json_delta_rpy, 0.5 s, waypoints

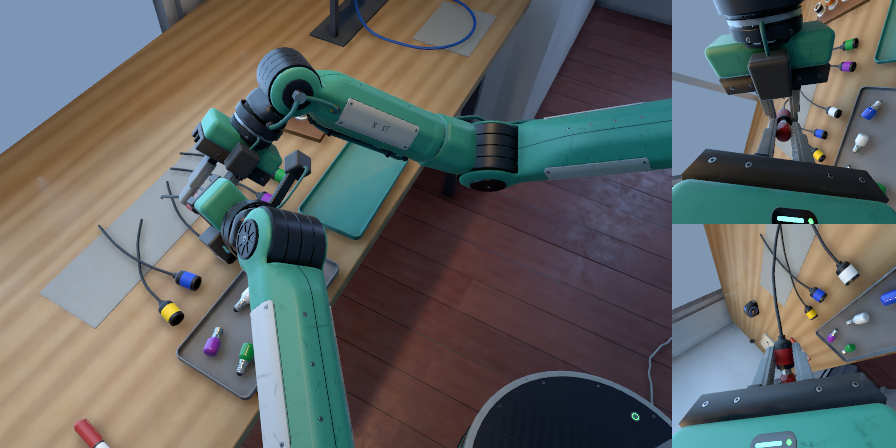R 797 21 1006, 47 58 -66, -65 -27 -71, 25. L 765 42 1027, 74 -44 -51, -57 0 -82, 21. Camera 457 411 1578, 20 -57 -80, -95 -33 0

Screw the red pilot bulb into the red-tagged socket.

{"right": {"position": {"x": -1.3, "y": -0.6, "z": 0.0}, "rotation": {"roll": -0.2, "pitch": 0.0, "yaw": 0.3}, "grip": 0.12}, "left": {"position": {"x": 0.9, "y": -0.3, "z": -0.2}, "rotation": {"roll": 49.8, "pitch": -11.2, "yaw": -37.6}, "grip": 0.16}}
